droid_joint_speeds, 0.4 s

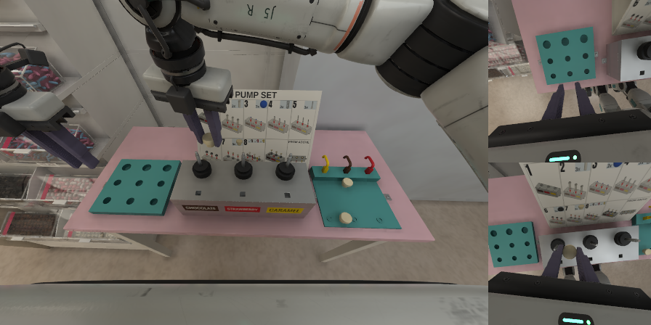R joints 105 -3 -84 81 -86 98 -79, 430 83 241, 16 -3 -99, -27 -96 -2, 32. L joints 111 77 -97 112 -81 101 -146, 385 384 207, 0 0 -100, -3 -100 0, 28. Torso joints 353. Base. Head 0 52. Camera 145 0 513, 61 0 -79, 0 -100 0

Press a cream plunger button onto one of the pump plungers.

[-0.05, -0.29, -0.08, -0.24, -0.12, -0.11, -0.53, 0.81, 0.00, 0.00, 0.00, 0.00, 0.00, 0.00, 0.00, 0.78, 0.000, 0.000, 0.000, 0.000, 0.00, 0.00]
